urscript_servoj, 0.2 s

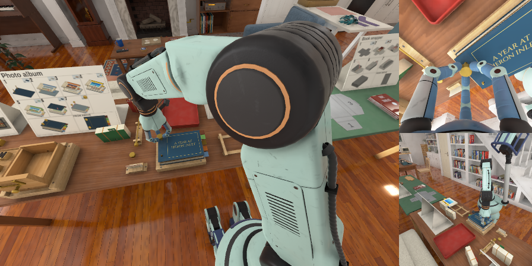R joints -38 21 91 -8 60 -161, 400 308 939, 0 -1 -100, -93 -37 0, 19, tips 0 -17 147, 16 9 146, -16 10 146. Torso joints 183. Base. Head -10 55. Camera 49 198 1421, 57 -10 -82, -17 -98 0
servoj([-0.6590, 0.3708, 1.5833, -0.1370, 1.0475, -2.8021])
rq_move(220)
set_thumb([0.000, -0.017, 0.147])
set_index([0.016, 0.009, 0.146])
set_middle([-0.016, 0.010, 0.146])
set_torso([0.183])
set_base([0.000, 0.000, 0.0000])
set_head([-0.1747, 0.9590])

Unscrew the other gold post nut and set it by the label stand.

servoj([-0.6852, 0.3723, 1.5494, -0.1378, 1.0837, -2.6478])
rq_move(248)
set_thumb([0.000, -0.009, 0.144])
set_index([0.007, 0.003, 0.142])
set_middle([-0.006, 0.004, 0.142])
set_base([0.000, 0.000, 0.0001])
